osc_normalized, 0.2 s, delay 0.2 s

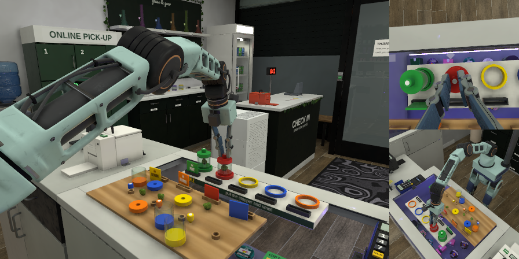R 764 155 118, 31 6 -95, 22 -98 1, 16. Base. Camera 53 -353 420, 72 65 -25, 67 -74 -1

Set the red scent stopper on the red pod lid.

[0.005, -0.002, 0.087, 0.000, 0.000, 0.000, 0.89, 0.000, 0.000, 0.000]
